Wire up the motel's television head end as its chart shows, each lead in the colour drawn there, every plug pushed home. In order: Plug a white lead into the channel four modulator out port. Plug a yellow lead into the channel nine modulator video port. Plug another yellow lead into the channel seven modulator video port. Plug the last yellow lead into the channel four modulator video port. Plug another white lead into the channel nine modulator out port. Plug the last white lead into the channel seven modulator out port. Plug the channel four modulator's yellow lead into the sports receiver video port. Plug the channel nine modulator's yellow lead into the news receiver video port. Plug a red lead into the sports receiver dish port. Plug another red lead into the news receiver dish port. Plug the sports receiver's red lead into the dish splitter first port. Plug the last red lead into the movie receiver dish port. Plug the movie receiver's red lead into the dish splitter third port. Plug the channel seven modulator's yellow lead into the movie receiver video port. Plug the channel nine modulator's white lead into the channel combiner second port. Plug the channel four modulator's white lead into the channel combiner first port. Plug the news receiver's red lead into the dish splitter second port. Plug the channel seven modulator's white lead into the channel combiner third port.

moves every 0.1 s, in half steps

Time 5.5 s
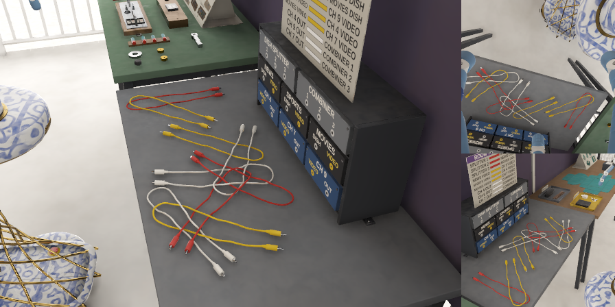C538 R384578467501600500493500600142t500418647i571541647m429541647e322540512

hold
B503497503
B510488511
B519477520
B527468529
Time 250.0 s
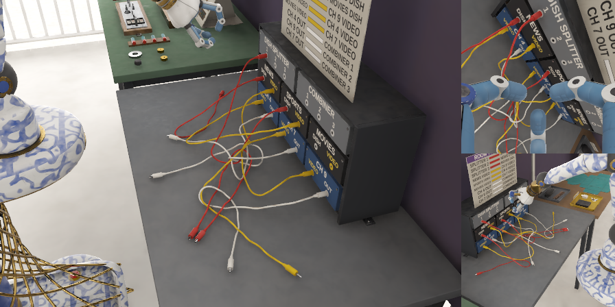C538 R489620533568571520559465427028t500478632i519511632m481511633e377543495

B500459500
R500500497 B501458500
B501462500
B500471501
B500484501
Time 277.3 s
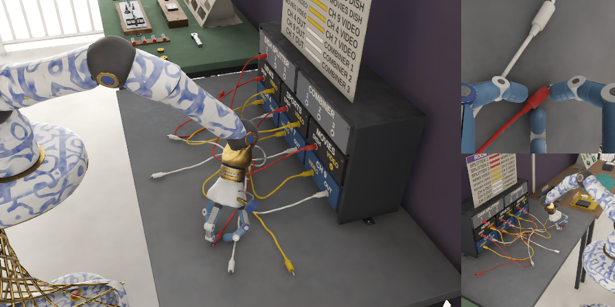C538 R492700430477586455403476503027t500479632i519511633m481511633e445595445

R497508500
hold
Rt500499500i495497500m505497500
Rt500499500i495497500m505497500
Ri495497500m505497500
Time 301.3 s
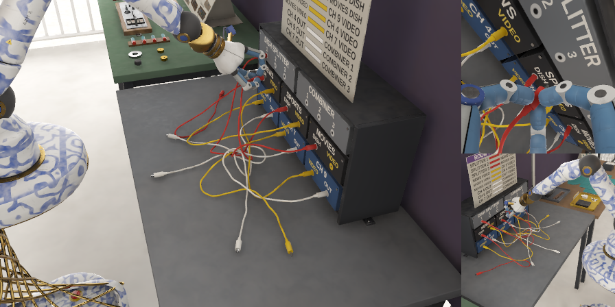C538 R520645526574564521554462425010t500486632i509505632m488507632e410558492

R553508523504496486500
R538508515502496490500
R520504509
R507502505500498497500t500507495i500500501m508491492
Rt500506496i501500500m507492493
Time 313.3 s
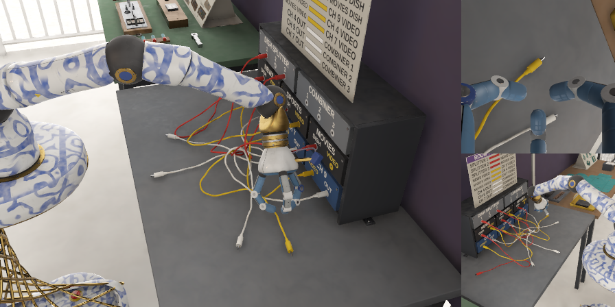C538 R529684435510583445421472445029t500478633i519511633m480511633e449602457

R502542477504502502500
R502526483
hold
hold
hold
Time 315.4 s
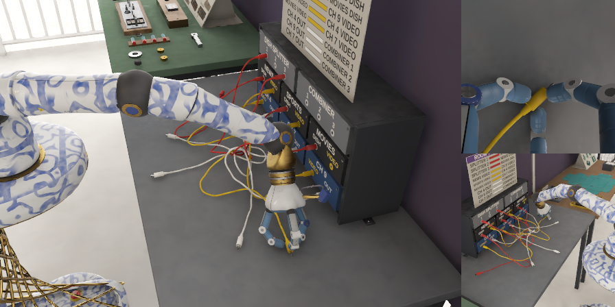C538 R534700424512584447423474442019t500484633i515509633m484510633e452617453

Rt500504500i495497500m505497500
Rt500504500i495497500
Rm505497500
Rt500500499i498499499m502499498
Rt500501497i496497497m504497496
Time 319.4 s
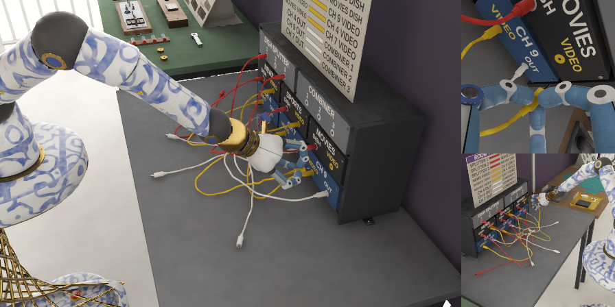C538 R542667454578559519550458424009t500486632i508504631m487506632e430578429

R554516512506488501500
R540512508
R522504505
R508500501502500499500i501500501m508492493
Rt500505496i501501501m506494494
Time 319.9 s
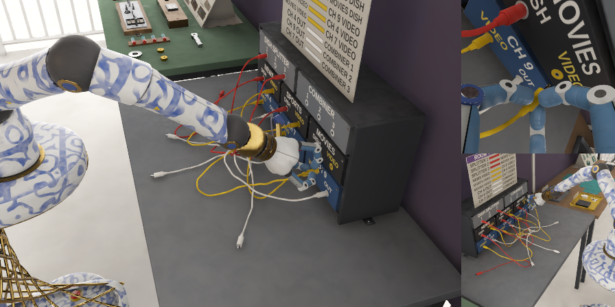C538 R549669456577559523553459426009t500486632i508504631m487506632e435587427

hold
Rm507493494
Rt500506496
R504498502
R508494506
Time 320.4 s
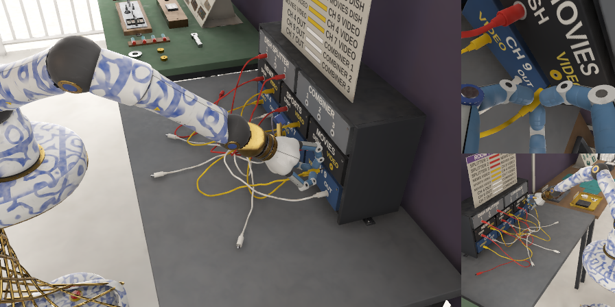C538 R549669456577559523553460425010t500486632i509505632m487507632e435587426

R511492509
R512492508
R511496507
R508500504
R508502501
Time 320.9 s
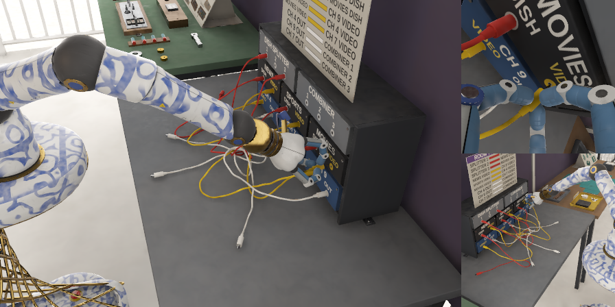C538 R552667458577559523553460425010t500486632i509505632m487507632e436588429

R507504499
R506504498
R506502498
R504502499
R504504499
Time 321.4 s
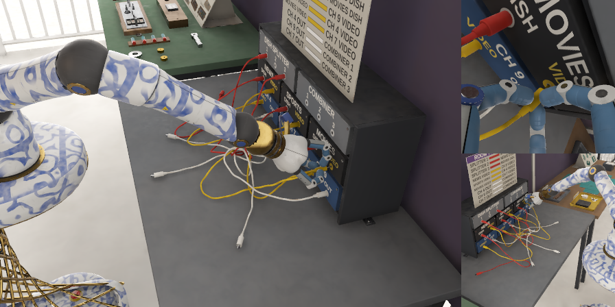C538 R554668457577559523553460425010t500486632i509505632m487507632e437590429

R506504498
R506504498
R507502499502500493500m508493493
R504500499506500482500t500507495i499499500m509492492
R503496500508500472500t500508495i498499500m510492492
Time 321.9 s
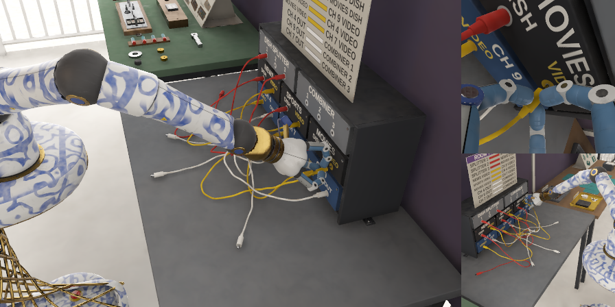C538 R554669457582552524549457424010t500486632i510505631m487506632e437593425

R501494502510500468500
R501492502510500468500m509492493
R503490500510500468500t500507496i494497495m509494494
R503490500508500475500
R506494501504500486500
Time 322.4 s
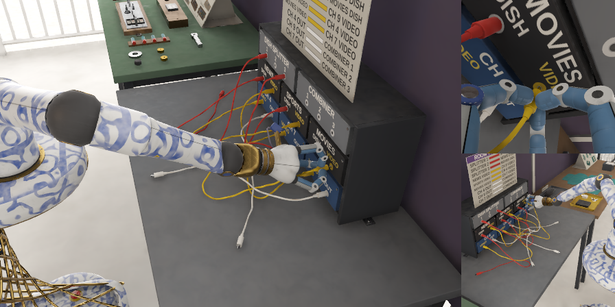C538 R555667457592529527538452421007t500486632i505503629m487507632e434606413

R507496502t500507495i499500500m509492493
R510496502
hold
R507500499
hold
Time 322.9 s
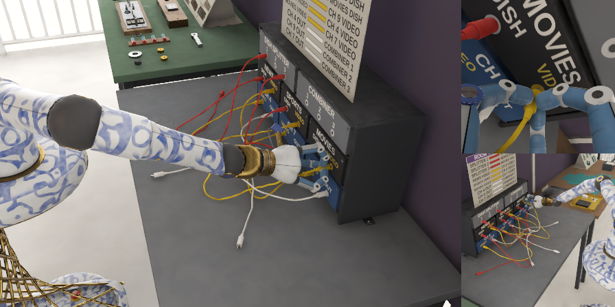C538 R556667457592528527538452421008t500485632i505503629m487507632e434608413

R506500501
hold
hold
Rt500504498i500499500m505496497
R501500502t500501500i499500500m501500500
R496502498t500499500i501501500m499500500
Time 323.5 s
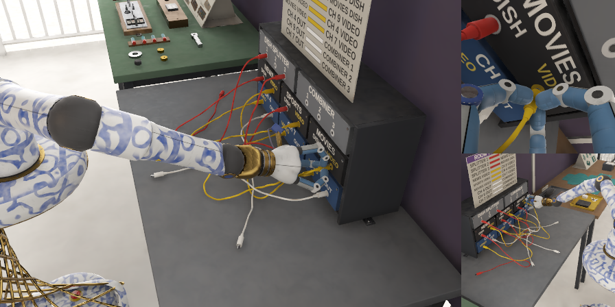C538 R555667457592527527538452421008t500485632i505503629m487507632e434608413

R489504496t500498500i502501500m498501500
R483504496t500497500i503502500m497501500
R483504496t500500499i500499500m500499500
R489504496i502501501m500499500
R493502498t500501500i504503501m501500500
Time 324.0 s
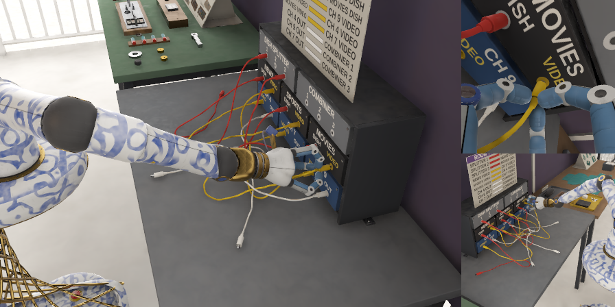C538 R552668456592527527538452421012t500484632i508504630m485507632e433607411

Ri505503501m501500500
R499500498
Rt500502501i500500503m502499501
Rt500505501i498499502m504498500
Rm505498500
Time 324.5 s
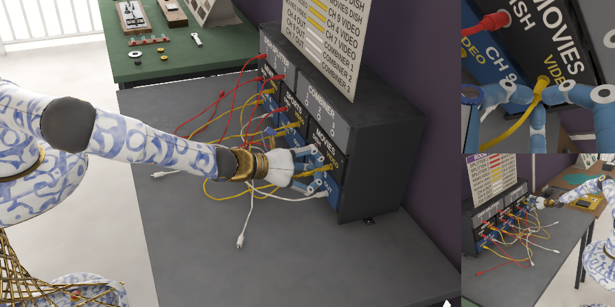C538 R552668456592527527538452421010t500487633i511506633m488506633e432607410

Rt500505500i496498500m505498500
Rt500505500i496498500m505498500
Rt500500499i496498500m500500499
Rt500505497i494497496m506496496
Rt500509493i489494491m511493491
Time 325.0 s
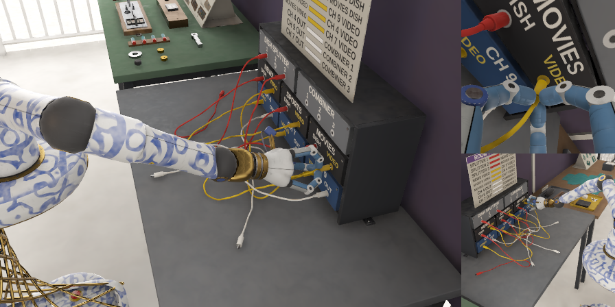C538 R552668456592527527538452421006t500489633i509505633m490506633e432607410

R501500502m512493492
R504498502t500506497i493496495m508496495
R507498502t500506497i493496495m508495495
R511498504t500507496i492495494m509495494
R514500504i491495493m510494493
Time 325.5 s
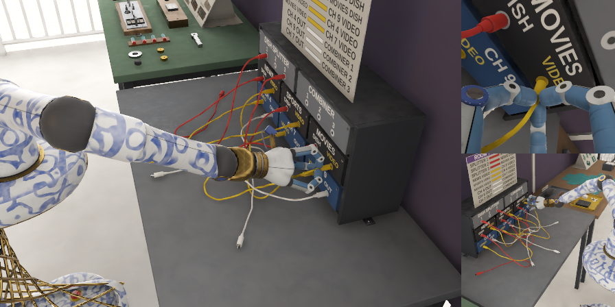C538 R552667456592527527538452421005t500490632i508505633m491505633e433607410

R517500504t500508496i491494493
R521500506t500508495i490494492m511494492
R522500508
R519500505t500509495i489493491m512493492
R519504505i488493490m513493491
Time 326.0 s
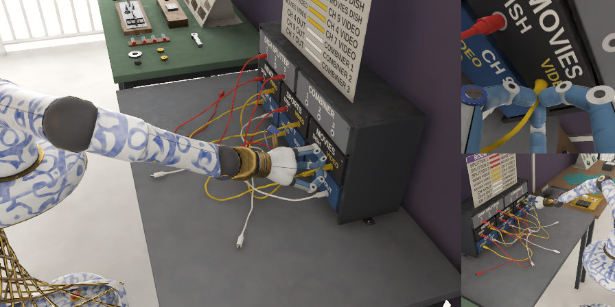C538 R553667457592527527538452421005t500489632i508505632m490505632e433608411

R518506506t500511494i487493490
R515504506i487492490m514492490
R511502504
hold
hold
hold
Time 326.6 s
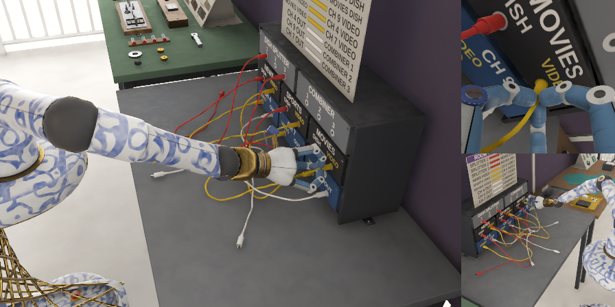C538 R553667457592527527538452421005t500489632i509505632m490505632e433608411

Rt500507496i491495493m510495493
Rt500499499i500500498m501500498
Rt500493501i507504500m494503501
Rt500492501i508505500m493504501
Rt500491503i508504502m492505503
Rt500496501i503502501m496503501
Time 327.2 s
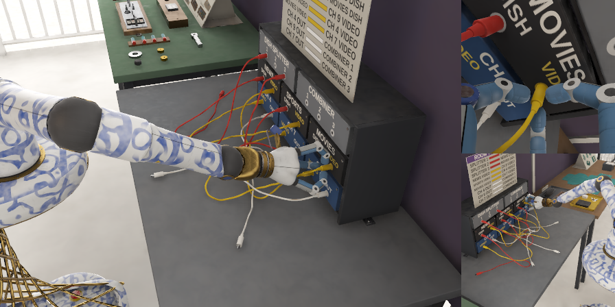C538 R555668457592527527538452421022t500481633i516509632m484509633e434609412

Rt500499500m499501500
R499498498t500499500i502501500m498501500
R489494496t500498500i503502500m498501500
R475486492
R464476488
